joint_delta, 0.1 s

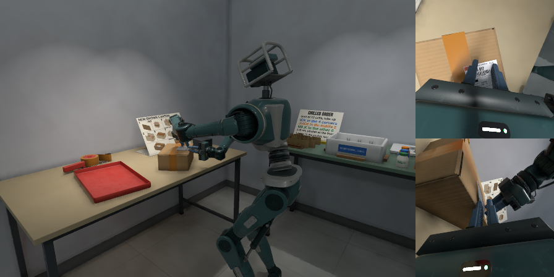R joints 60 11 -106 104 148 100 -168, 487 18 121, 100 0 0, 0 1 100, 10. L joints 77 8 -74 56 -88 72 -45, 579 -51 121, 2 -50 -86, -100 -4 0, 30. Torso joints 356. Base. Camera -367 1244 552, 50 -83 -24, -86 -51 0

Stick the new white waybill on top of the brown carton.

R524567472602482484499500 L501510499517498502509500 B500500500
